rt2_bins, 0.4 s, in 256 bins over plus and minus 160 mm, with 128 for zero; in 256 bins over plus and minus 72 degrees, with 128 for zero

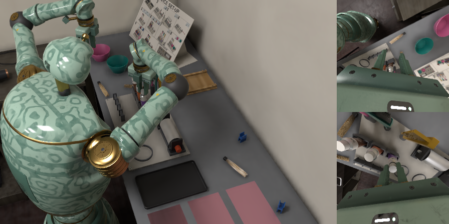R 456 68 147, 0 0 -100, 31 -95 0, 20. L 383 333 263, 0 0 -100, 87 48 0, 36. Base. Camera -234 -864 1160, 47 53 -70, 75 -66 0

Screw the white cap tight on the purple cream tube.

0 127 129 128 128 128 52 217 128 128 128 128 128 128 173 128 128 128
